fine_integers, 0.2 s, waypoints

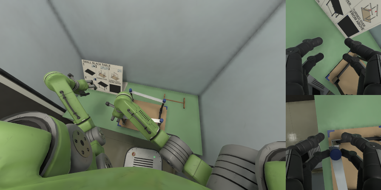R 336 212 204, 7 34 -94, 98 -19 1, 32, tips 19 -24 146, 18 24 146, -18 20 144, -18 -12 142. L 464 427 302, 50 5 -86, 58 -75 30, 42, tips 19 29 147, 18 -29 147, -18 -28 147, -18 29 147. Base. Camera 101 9 832, 56 7 -83, 12 -99 0
33630,21225,20428,-22274,-18472,-4081,3175,1863,-2424,14648,1842,2351,14628,-1842,1977,14389,-1842,-1233,14166,46374,42652,30202,27154,10334,7551,4151,1851,2871,14671,1842,-2880,14669,-1842,-2834,14686,-1842,2874,14679,0,0,0

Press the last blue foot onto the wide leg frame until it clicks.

33507,21031,18423,-22322,-18507,-3834,3198,1862,-2440,14651,1842,2382,14636,-1842,365,13953,-1842,69,13761,46431,42695,30149,27150,10332,7550,4214,1850,2893,14695,1842,-2936,14696,-1842,-2865,14692,-1842,2918,14693,1,-10,-1
